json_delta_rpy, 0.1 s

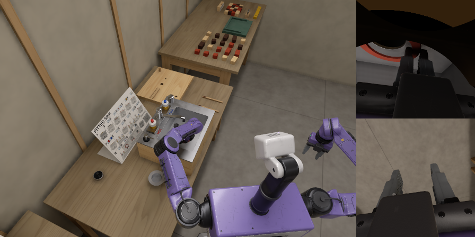R 341 -401 328, 0 0 -100, 59 81 0, 50. L 635 222 99, 19 36 -91, -88 47 0, 12. Base. Camera -231 310 1323, 65 -5 -76, -8 -100 0

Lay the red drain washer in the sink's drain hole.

{"left": {"position": {"x": 1.7, "y": -0.2, "z": -3.3}, "grip": 0.00}}
